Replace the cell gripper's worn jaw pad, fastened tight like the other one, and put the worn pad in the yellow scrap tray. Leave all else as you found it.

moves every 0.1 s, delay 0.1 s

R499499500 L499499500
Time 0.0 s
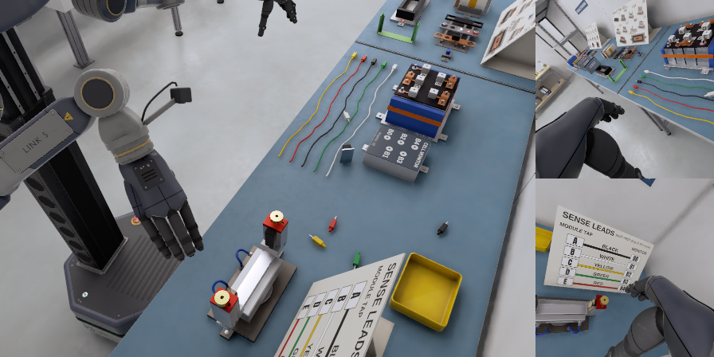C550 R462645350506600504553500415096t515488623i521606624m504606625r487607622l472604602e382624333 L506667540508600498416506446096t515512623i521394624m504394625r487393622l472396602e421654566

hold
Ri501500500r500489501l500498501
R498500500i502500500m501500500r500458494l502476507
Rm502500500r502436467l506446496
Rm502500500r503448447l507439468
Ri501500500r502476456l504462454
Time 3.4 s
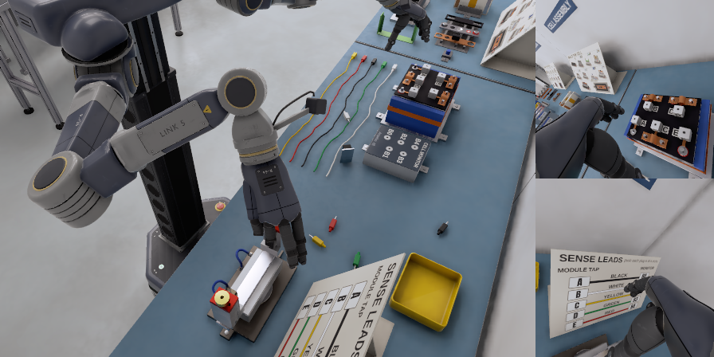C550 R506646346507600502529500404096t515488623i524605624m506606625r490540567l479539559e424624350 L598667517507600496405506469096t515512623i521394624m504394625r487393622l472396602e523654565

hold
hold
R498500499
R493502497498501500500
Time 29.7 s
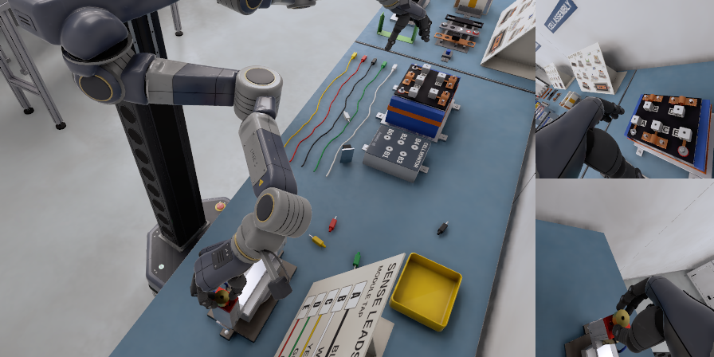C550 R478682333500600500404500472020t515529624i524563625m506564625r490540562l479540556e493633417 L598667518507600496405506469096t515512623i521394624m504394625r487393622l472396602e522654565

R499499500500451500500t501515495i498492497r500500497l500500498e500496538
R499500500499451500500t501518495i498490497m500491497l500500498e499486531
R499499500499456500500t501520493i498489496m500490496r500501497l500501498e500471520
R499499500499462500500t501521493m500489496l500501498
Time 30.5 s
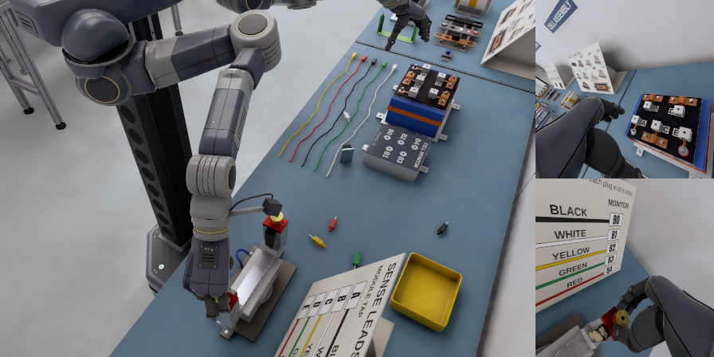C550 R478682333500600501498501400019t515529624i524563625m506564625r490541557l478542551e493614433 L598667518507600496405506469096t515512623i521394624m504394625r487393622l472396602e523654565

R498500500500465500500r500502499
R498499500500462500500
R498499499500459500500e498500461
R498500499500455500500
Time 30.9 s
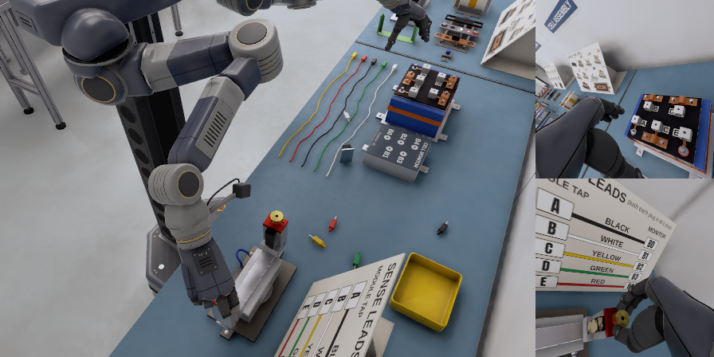C550 R478682333500600501550501413019t515529624i524563625m506564625r490543556l478542551e493612423 L598667518507600496405506469096t515512623i521394624m504394625r487393622l472396602e523654565

R499499499500451500500e491501450
R499499499500449500500
R498500499501449499500e486506453
R498499499501449500500
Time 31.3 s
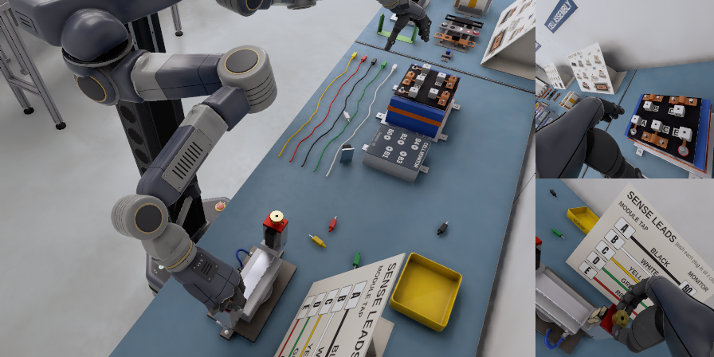C550 R478682333499600499595501470019t516528624i524563625m507563625r490543556l478542551e490614403 L598667518507600496405506469096t515512623i521394624m504394625r487393622l472396602e523654565

R499499499501449500500e484508464
R498500500501450500500e482497468
R498500500501450500500e479482471
R498500500501450500500e477477473
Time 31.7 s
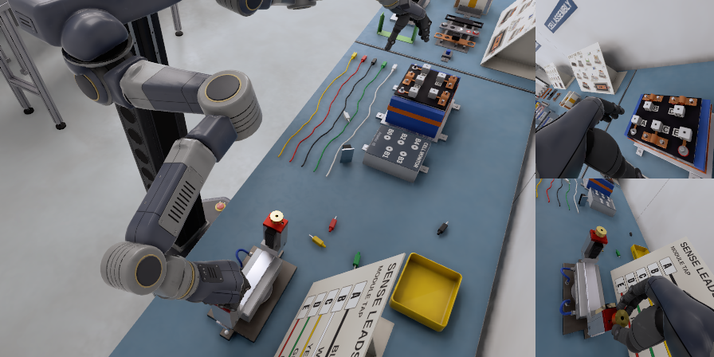C550 R478682333500600499589501545019t517528624i524563625m507563625r490543556l478542551e483615387 L598667518507600496405506469096t515512623i521394624m504394625r487393622l472396602e523654565

R498499500501449500500t499522493m499491496e482488480
R498499499500449501500e489501485
R499499500500453501500e494504491
R499499500500460501500e497503495
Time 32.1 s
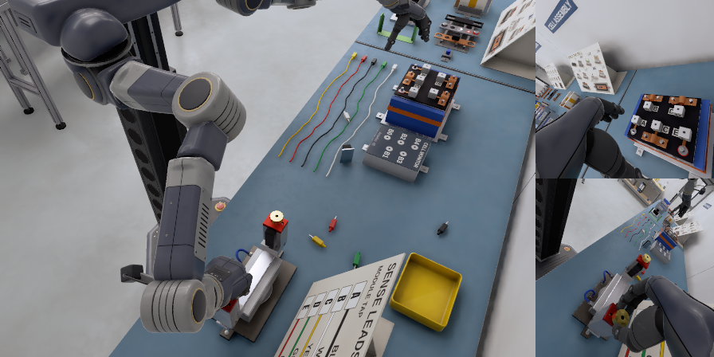C550 R478682333500600499533501594019t516529624i524564625m506564625r490543556l478542551e476609378 L598667518507600496405506469096t515512623i521394624m504394625r487393622l472396602e523654565

R499499500500471501500t498520493m500490496
R499499500500486501500
hold
hold
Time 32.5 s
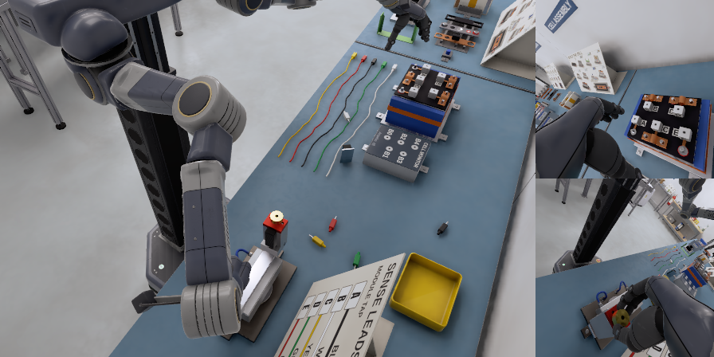C550 R478682333501600499500501600019t515530624i524564625m506564625r490543556l478542551e476611378 L598667518507600496405506469096t515512623i521394624m504394625r487393622l472396602e523654565

Rt499511497i499493498m500494498
R499499500500501501500t500501500i500499500m500499500
Rt500499500i500501500m500501500
R499500500500503501500t500498500i500503500m500502500
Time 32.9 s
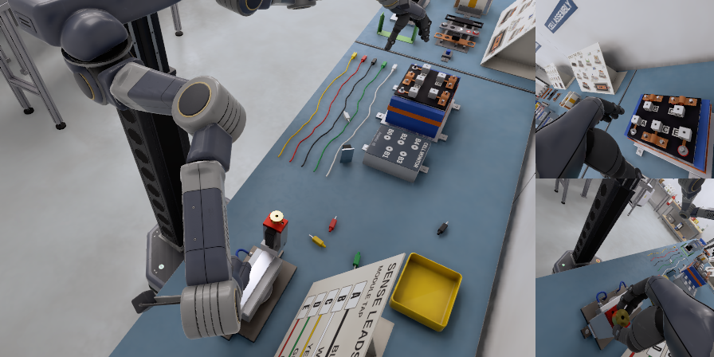C550 R478682333500600499500501600021t515528624i524565625m506565626r490543556l478542551e476611378 L598667518507600496405506469096t515512623i521394624m504394625r487393622l472396602e523654565

R499500500500512501500t500497500i500504500m500503500
R498500500500524500500t500496500i500504500m500505500r500499502l500499501
R497499501500538500500i499504500r500499504l501498503e495485499
R498499501500548500500i499502500r500499503l501498506
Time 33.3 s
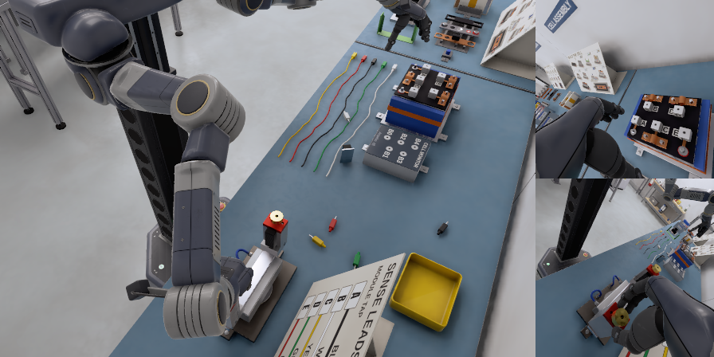C550 R478682333500600499527501596029t515525624i524569625m506569626r490542557l478541552e475609377 L598667518507600496405506469096t515512623i521394624m504394625r487393622l472396602e523654565

R498499501500552499500r500499506l500500504e499479508
R498499500500553499500r500500504l500499503
R499500501500553500500r499500504l500500502e511488521
R499500501500553500500e517494528
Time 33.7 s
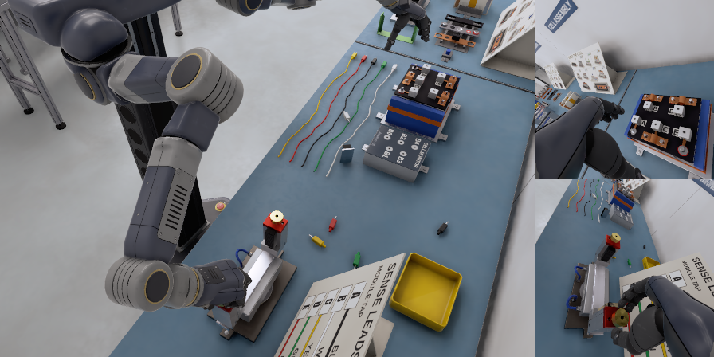C550 R478682333500600500589500546032t515524624i523571625m506571626r490541563l478540557e475600381 L597667518507600496405506469096t515512623i521394624m504394625r487393622l472396602e523654565

R499499501500553500500r500500502l500500502e521499534
R499499500500553500500
R498500500500553500500r500499501e523507546
R498500500500553500500r500499501
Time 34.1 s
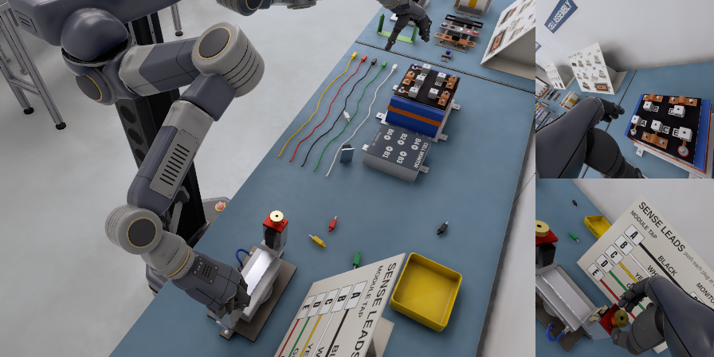C550 R478682333500600501594500466032t515524624i523571625m506571626r490541565l478540559e483598395 L598667518507600496405506469096t515512623i521394624m504394625r487393622l472396602e523654565

R499500501499551500500e514502552
R499500501500549501500
R499500500500542501500e508509543
R500500500499534501500e506515533
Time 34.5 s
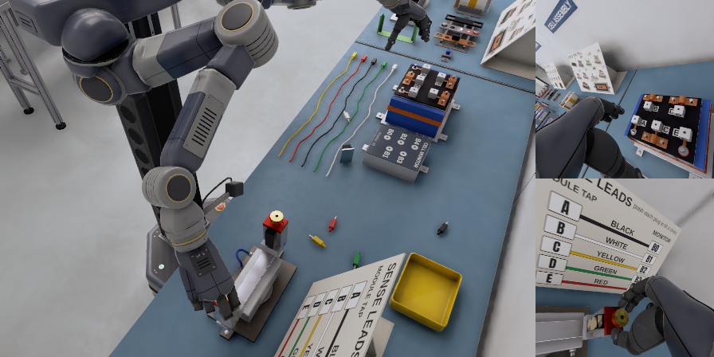C550 R477682333500600501543501410032t515524624i523571625m506571626r490540566l478540559e489600417 L598667518507600496405506469096t515512623i521394624m504394625r487393622l472396602e523654565

R500500500500530501500
R500500499500529500500
R500500499500529500500
R500500499500529500500e507544517
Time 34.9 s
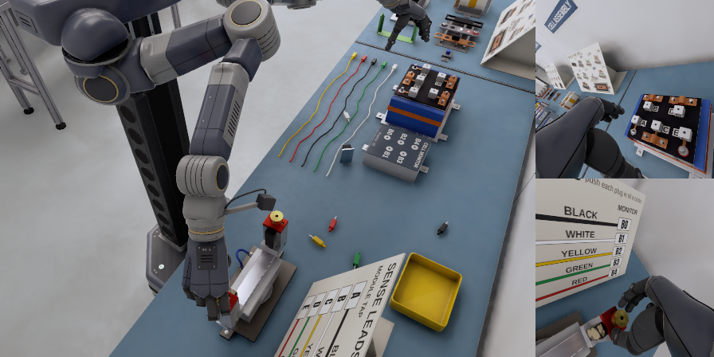C550 R478682333500600501498501400032t515524624i523571625m506571626r490540566l478540559e491605430 L598667518507600496405506469096t515512623i521394624m504394625r487393622l472396602e523654565

R499500499500530500500e506554511
R499500500500534500500
R499500500500539499500
R498501499500544499500e501523481
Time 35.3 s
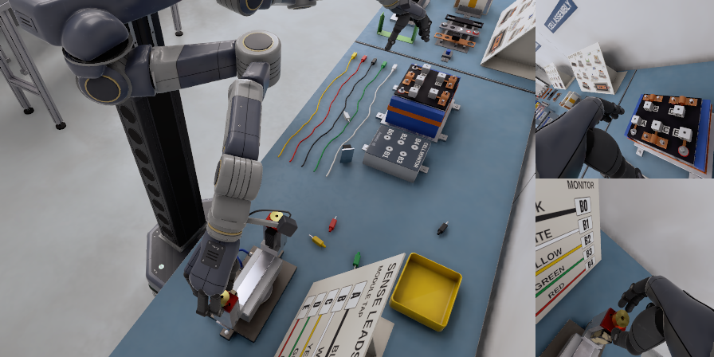C550 R478681333500600500450500413032t515524624i523571625m506571626r490540566l478540559e493625435 L598667518507600496405506469096t515512623i521394624m504394625r487393622l472396602e523654565

R498501499500549499500
R498500499500550499500e500505459
R498500499501545499500
R498500500501535499500
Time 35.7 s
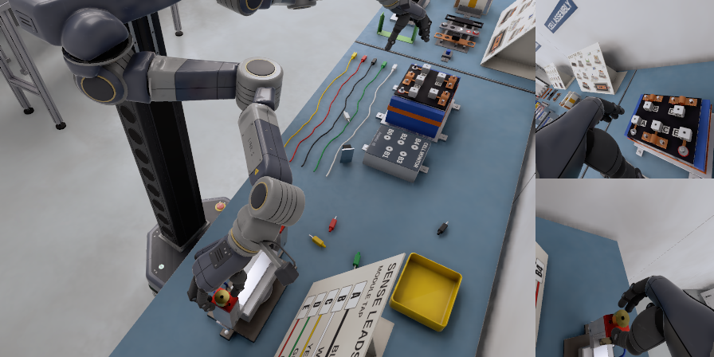C550 R478682333500600499405500468032t515524624i523571625m506571626r490540566l478540559e494632423 L598667518507600496405506469096t515512623i521394624m504394625r487393622l472396602e523654565

R498500500501519499500
R499499500501506499500
hold
R499500500
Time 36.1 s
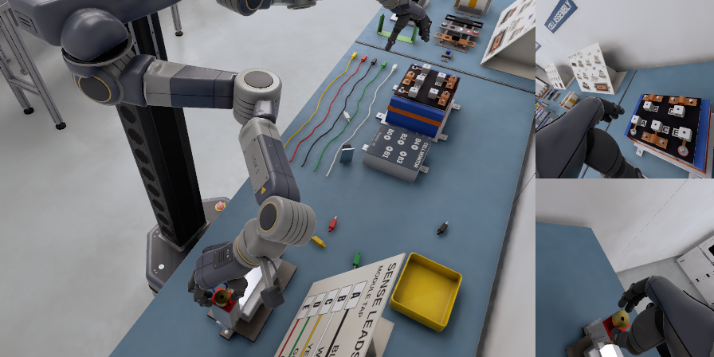C550 R478681333500600500400500493032t515524624i523571625m506571626r490540566l478540559e493632413 L598667518507600496405506469096t515512623i521394624m504394625r487393622l472396602e523654565

Rt500504500i500495500m500494499e500497499
hold
Rt500504500i500495500m500494500
R498500500500499500500t500504500i500495500m500495500
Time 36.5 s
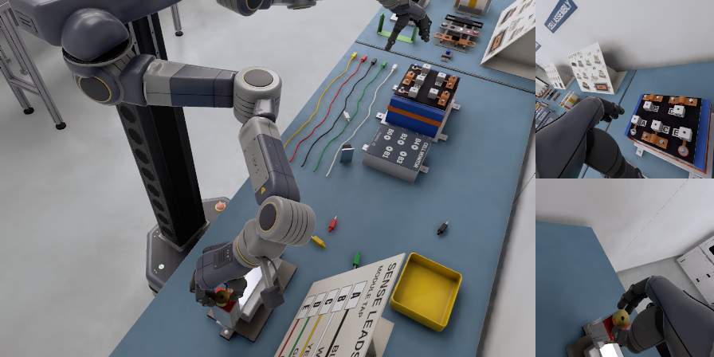C550 R478682333500600500400500493025t515527624i523567625m506566625r490540566l478540559e493631413 L598667518507600496405506469096t515512623i521394624m504394625r487393622l472396602e523654565

Rt500499500i500495500m500501500
Ri500495500
R499500500500499499500t500507499i500498499m500496499
Rt501516496i499494498m500491498r500500497l501500498
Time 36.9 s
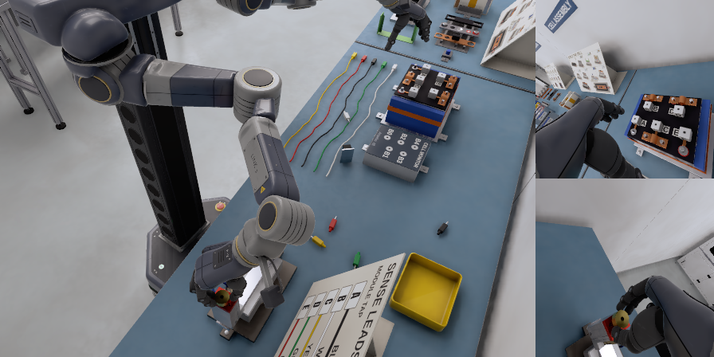C550 R477682333500600500400500492024t515526624i524563626m506566625r490540566l478540559e493631413 L598667518507600496405506469096t515512623i521394624m504394625r487393622l472396602e523654565

R499500500500497500500t501515497i499495498m500492498
R499500500500491500500t500511497m500494498r500500497l501501497
R499500500500482500500t500513496i499493498m500493497r500500497
R499500500500467500500t500515495i499492497m500492496l501500498e502501531
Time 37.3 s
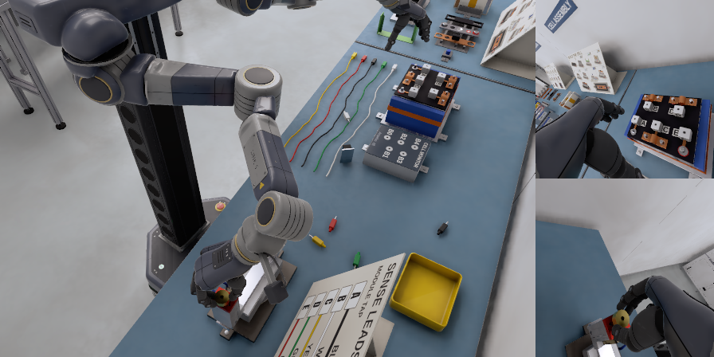C550 R478682333500600500402501481021t516528624i523564626m506564626r490540563l479540556e493632415 L598667518507600496405506469096t515512623i521394624m504394625r487393622l472396602e523654565

R499500500500456500500t500516495m500491496r500500497l500500498
R499500500500451500500t500518494i499491497m500490496r500500497l500500498e500493537
R499500500499451500500t501520494i499490497m499489496l500500498e500480530
R499499500499457500500t501522493i498489497r500501497l500501498e499468518 Le502499500
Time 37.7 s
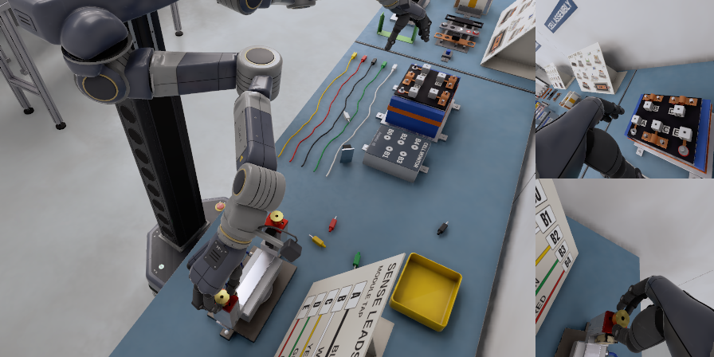C550 R478682333500600501435501424020t516529624i524563625m507564625r490540559l479540554e494631430 L598667518507600496405506469096t515512623i521394624m504394625r487393622l472396602e522654565

R498499500499462500500l500501498
R498500500500465500500t500521493l500501498e497459497
R497500500500468500500
R497500500500470500500r499501499e497476486
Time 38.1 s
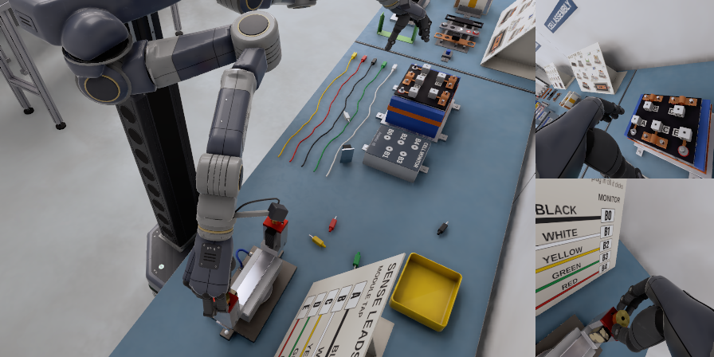C550 R478682333500600501487501401019t517529624i523563625m505564625r490541557l478541551e493615434 L598667518507600496405506469096t515512623i521394624m504394625r487393622l472396602e523654565

R497500500500471500500e499493483
R497500500500468500500
R497500499500464500500t499521493r500502499
R498500499500461499500
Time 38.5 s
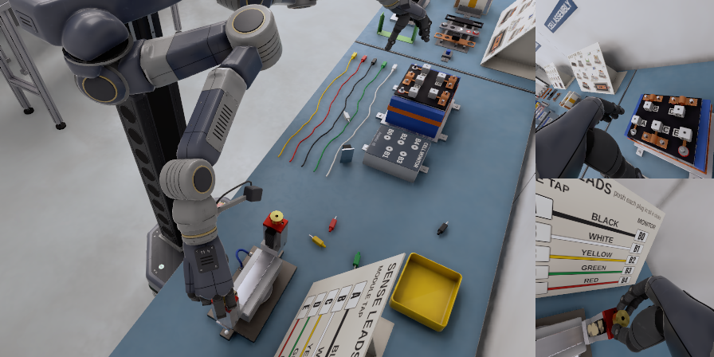C550 R478682333499600501535501406019t517529624i523563625m505564625r490542556l478542551e492608426 L598667518507600496405506469096t515512623i521394624m504394625r487393622l472396602e523654565

R498500499500456499500e495501455
R498500499500452500500e491500450
R498500498501450500500
R498500498501449500500e486507452
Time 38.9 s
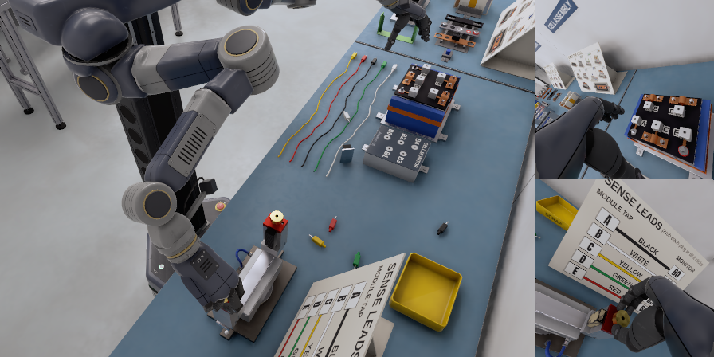C550 R478682333499600500586501449019t517529624i523563625m505564625r490543556l478542551e490608408 L598667518507600496405506469096t515512623i521394624m504394625r487393622l472396602e523654565

R498500498501450499500t497521493
R498500498501450499500e485512463
R498500499501449500500e485510469
R498500499501450500500e482497472
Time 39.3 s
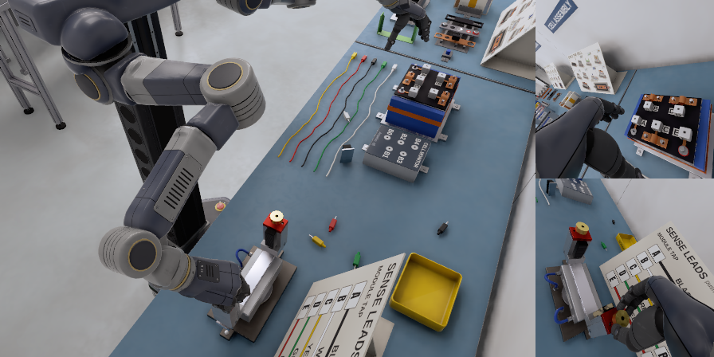C550 R478682333499600499597501524019t517529624i523563625m505563625r490543556l478542551e484612390 L598667518507600496405506469096t515512623i521394624m504394625r487393622l472396602e523654565

R499500499501450500500e481490475
R499500499500449500500e483492479
R499500499500449500500e487497484
R499500499501452500500e492504489
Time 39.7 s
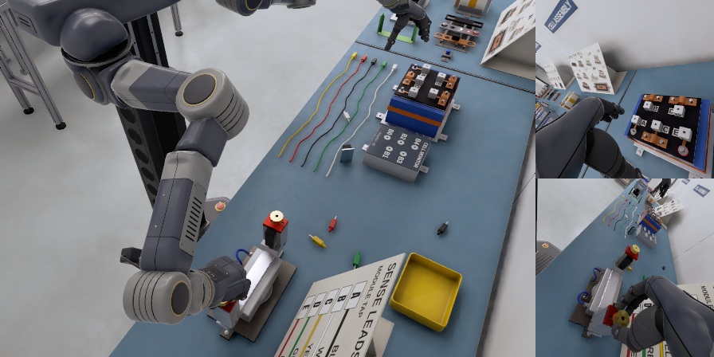C550 R477682333500600499553501585019t517529624i523563625m505564625r490543556l478542551e477609380 L597667518507600496405506469096t515512623i521394624m504394625r487393622l472396602e523654565

R499500499501459500500e495504492
R500500499500469501500
R500500499500483501500t496521493
hold
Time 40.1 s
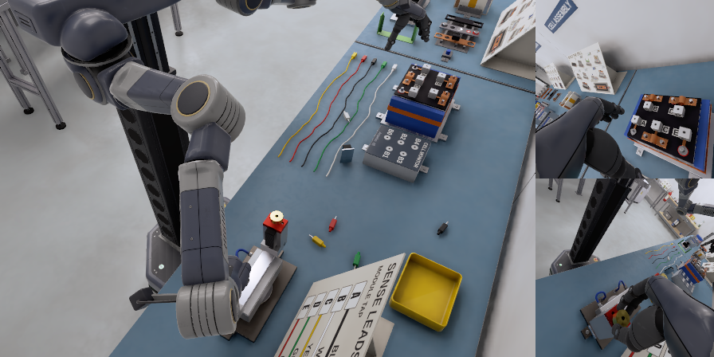C550 R477681333500600499501501600019t517529624i523563625m505564625r490543556l478542551e475610378 L598667518507600496405506469096t515512623i521394624m504394625r487393622l472396602e523654565

hold
R500500500t498513496i499493498m500492497
R500500500500501500500t500503499i500498499m500498499
Rt501499500i500501500m500501500
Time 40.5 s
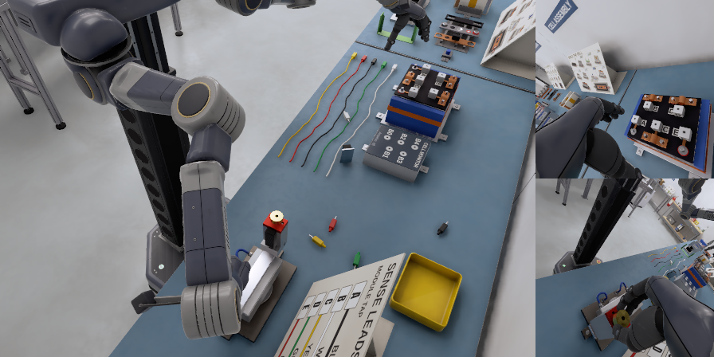C550 R477681333500600500500500600020t516529624i524563625m505564625r490543556l478542551e475611378 L597667518507600496405506469096t515512623i521394624m504394625r487393622l472396602e523654565

R500500500500503500500t500498500i500502500m500502500e498498499
R499500500500512501500t500497500i499503500m500503500e496495497
R498500500500524501500t499495500i499505500m500504500r500499501l500500501
R498499500500538500500t499496500i500505500m500504500r500498504l500500503
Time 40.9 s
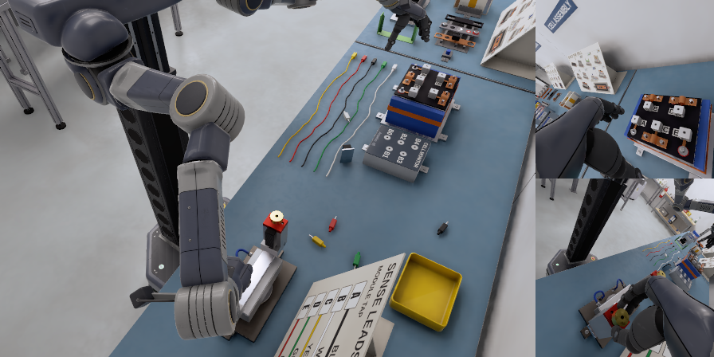C550 R478682333500600500513500599026t516526624i523567626m505567625r490543556l478542551e475609377 L598667518507600496405506469096t515512623i521394624m504394625r487393622l472396602e523654565

R497499501500549500500t499498500i500503500r500499503l500499503e497482503
R498499501500553500500m501501500r500498506l501498505
R499499501500553499500r500499504l500499503e502478514
R499499501500553500500r500500504l500500503e510486521
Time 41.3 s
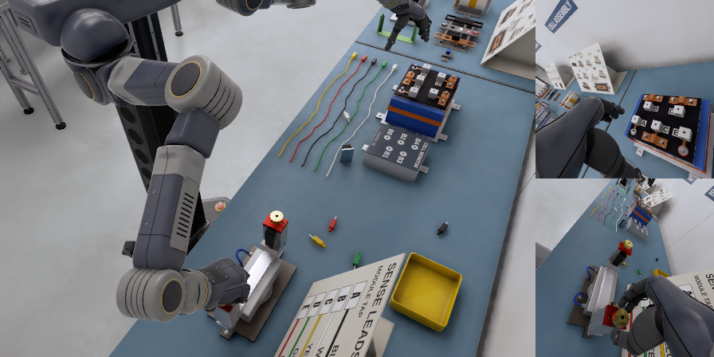C550 R478682333499600500577501564033t516523624i523571626m506570625r490541561l478540555e474602379 L597667518507600496405506469096t515512623i521394624m504394625r487393622l472396602e523654565

R499499501500553500500r500500503l500500502e520500529
R499499500499553500500
R499500500500553500500r500500502l501500501e523504540
R498499500500553500500r500500502l501500501
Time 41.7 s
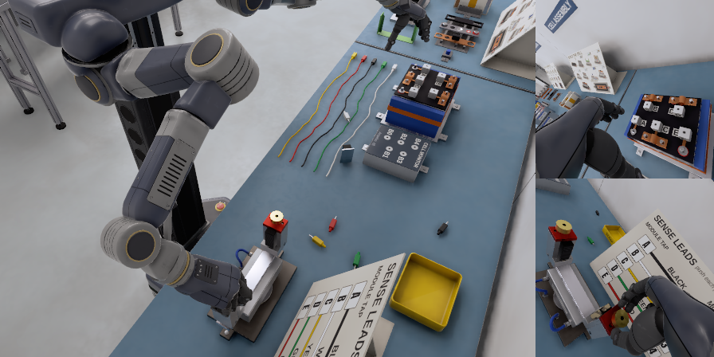C550 R478681333499600500599501486032t516523624i523571626m506570625r490541565l478540558e481599391 L598667518507600496405506469096t515512623i521394624m504394625r487393622l472396602e523654565

R498500500499552500500
R499500501499548500500e512498548
R499500501500543500500l500499501
R499500500500539501500e509512541
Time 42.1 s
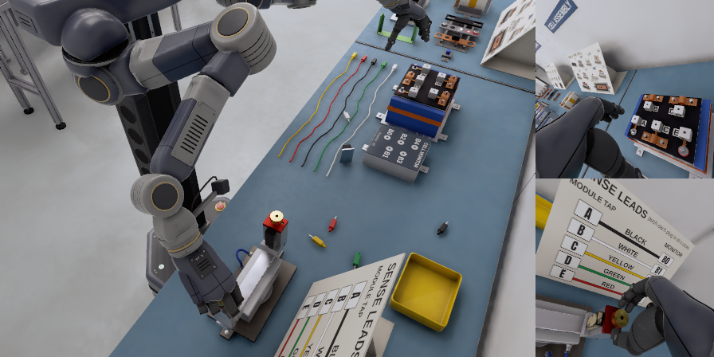C550 R478681333500600501561500421032t516523624i523571626m506570625r490541566l479540559e488599412 L598667518507600496405506469096t515512623i521394624m504394625r487393622l472396602e523654565

R499501500500534501500
R500501500500530500500
R500500499500529500500
R500500499500529500500
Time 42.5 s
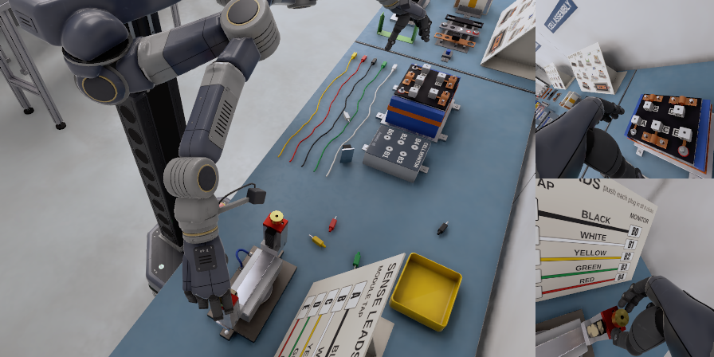C550 R478682333501600501513501401032t516523624i523571626m506570625r490541566l479539560e491603426 L598667518507600496405506469096t515512623i521394624m504394625r487393622l472396602e523654565

R500500500500529500500e507539519
R499500500500530500500e507553514
R499500500500532500500
R499500499500537500500
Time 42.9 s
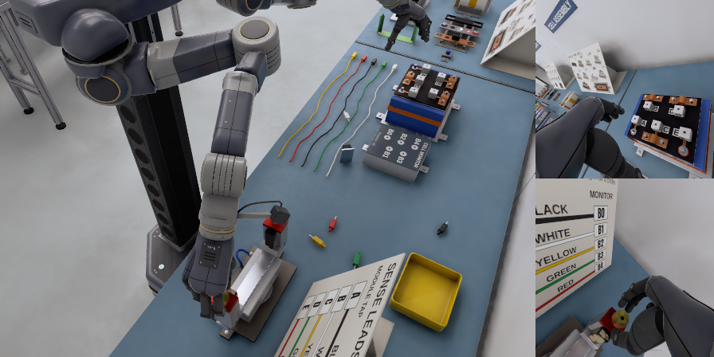C550 R478681333500600500468500405032t516523624i523571626m506570625r490541566l479539560e493618434 L598667518507600496405506469096t515512623i521394624m504394625r487393622l472396602e523654565

R498501499500542499500
R498501499500547499500e501520474
R498500499501551499500
R498500499501547499500e499501458
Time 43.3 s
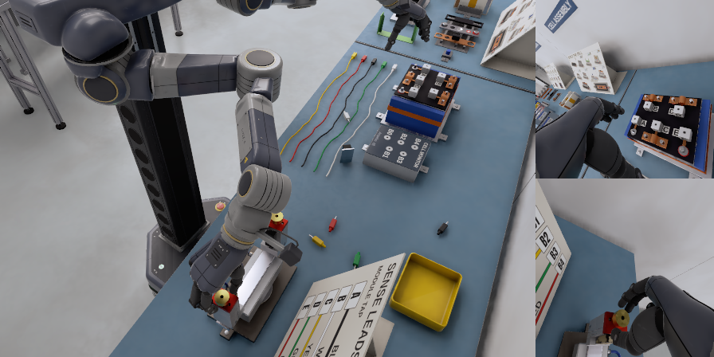C550 R478681333500600500416500445032t516523624i523571626m506570625r490541566l479539560e494631429 L598667518507600496405506469096t515512623i521394624m504394625r487393622l472396602e523654565

R498500500501540499500
R499500500501526499500
R499499500500510499500
hold
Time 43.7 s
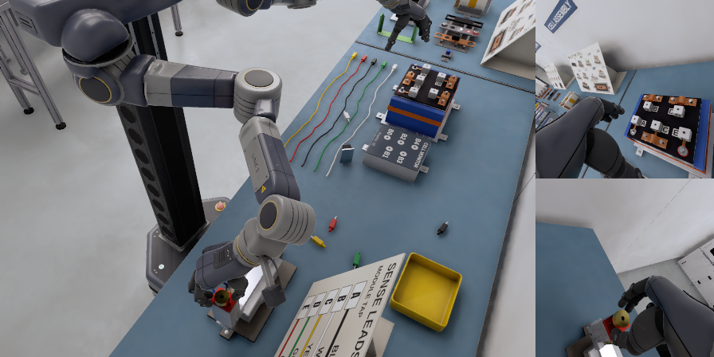C550 R478682333500600500400500492032t516523624i523571626m506570625r490541566l479539560e493632414 L598667517507600496405506469096t515512623i521394624m504394625r487393622l472396602e523654565

hold
Rt499501500i500498500m500498500
R498501499t499504500i500494500m500495500
R498501499501499500500m500495500
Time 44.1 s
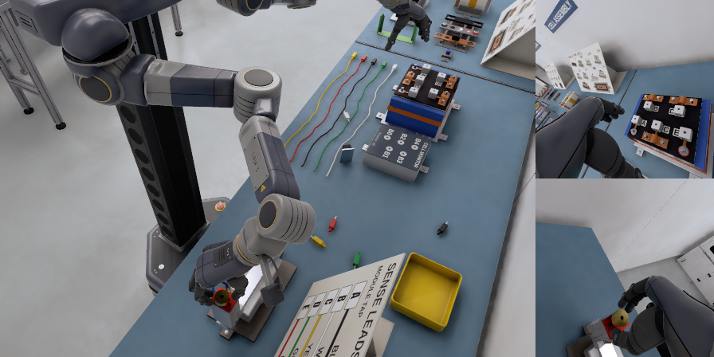C550 R478681333500600499400500492031t515523624i523570626m506569625r490541566l479539560e493632414 L598667518507600496405506469096t515512623i521394624m504394625r487393622l472396602e523654565

Rt500504500i500494500m500495500
Rt500504500i500494500m500495500
R499500500500499499500t500499500i500499500m500499500
Rt501508498i500496498m500496498r500500499l500500499
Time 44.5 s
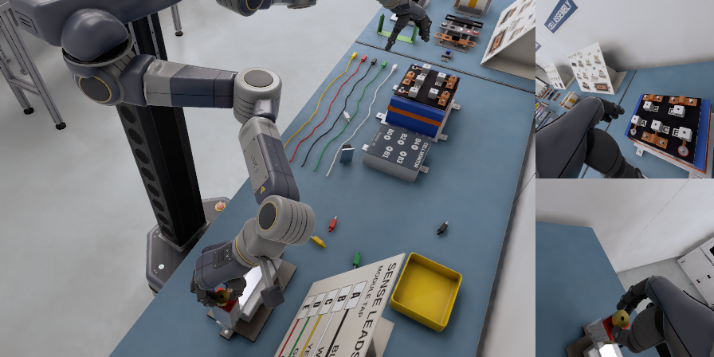C550 R478681333500600500400500492023t515526625i524564626m506564626r490541566l479539560e493632413 L598667518507600496405506469096t515512623i521394624m504394625r487393622l472396602e523654565

R499500500500498500500t502517495i499492497m499493496r500500497l501500497e500498502
R499500500500492500500t502523493i498489496m499489495e501499508
R499500500500483500500r500500497l501501497
R499499500500469500500i498488496r500500497l501501497e502502529
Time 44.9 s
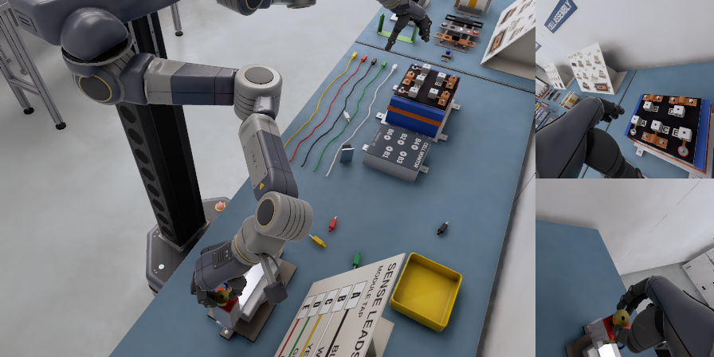C550 R478682333501600500402501482020t515529624i523563625m506564625r490540564l479539557e493631415 L598667518507600496405506469096t515512623i521394624m504394625r487393622l472396602e523653565

R499499500500456500500r500500497e502497538
R499499500500451500500r500500497l500500498
R499499500499451500500r500500497l500500498e499485530
R498499499499456500500e499470520
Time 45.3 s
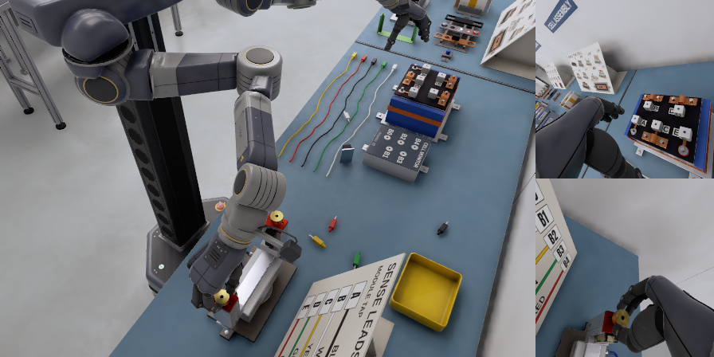C550 R478682333500600501434501425019t516529624i523564625m506563625r490540560l479540554e494630430 L598667518507600496405506469096t515512623i521394624m504394625r487393622l472396602e523654565

R498499500499462500500r500501497l500501498e498461507
R499499500500465500500
R498499500500468500500
R498499500499470500500e496473487
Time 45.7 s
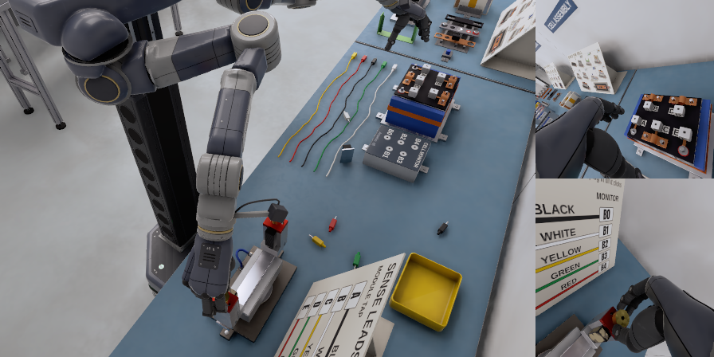C550 R478682333500600502486502401019t516529624i523563625m506563625r490541557l479541552e493615433 L598667518507600496405506469096t515512623i521394624m504394625r487393622l472396602e523654565

R498499500499470500500t500521493r499501499l500501499e498488484
R498500500500468501500
R498499500500465501500
R498499499500461500500
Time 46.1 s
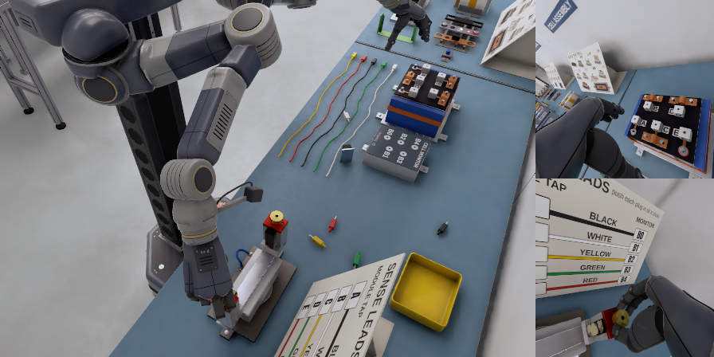C550 R478682333499600501533501406019t516529624i523563625m506563625r490542556l478542551e492607426 L598667518507600496405506469096t515512623i521394624m504394625r487393622l472396602e523654565

R498500499500456499500e495499455
R498499499500452499500
R499499499500450500500e488503450
R499500499501449500500
